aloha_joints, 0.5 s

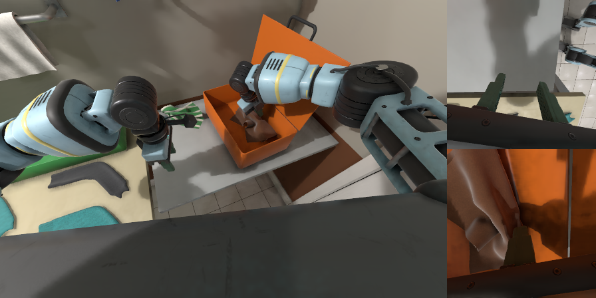R joints 113 14 -108 62 72 -90 30, 637 -211 852, 11 -47 -87, 33 -81 48, 0. L joints 99 36 -75 121 81 -101 -6, 408 127 919, 1 0 -100, -100 -2 -1, 50. Torso joints 415. Base. Head -6 57. Camera 179 -7 1308, 54 -5 -84, -10 -99 0
[1.732, 0.625, -1.311, 2.113, 1.405, -1.762, -0.109, 0.45, 1.972, 0.249, -1.877, 1.075, 1.264, -1.565, 0.517, 0.00, 0.415, 0.000, 0.000, 0.000, -0.101, 0.999]

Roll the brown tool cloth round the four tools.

[1.732, 0.625, -1.311, 2.113, 1.405, -1.762, -0.109, 0.45, 1.922, 0.245, -1.884, 1.029, 1.235, -1.519, 0.503, 0.00, 0.415, 0.000, 0.000, 0.000, -0.101, 0.999]
